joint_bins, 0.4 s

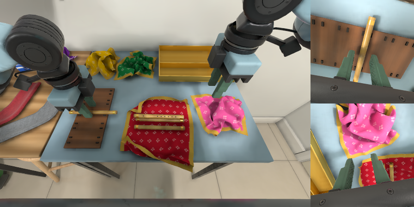R joints 146 41 -95 111 105 -91 -20, 487 -163 101, -1 1 -100, -100 0 1, 34. L joints 139 49 -98 121 96 -86 -18, 461 201 33, 1 -1 -100, 100 0 1, 30. Torso joints 218. Base. Head 0 54. Camera 244 0 365, 58 0 -81, 0 -100 0

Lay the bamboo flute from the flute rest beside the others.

128 128 128 128 128 128 128 79 126 128 127 128 126 129 128 70 128 128 128 128 128 128
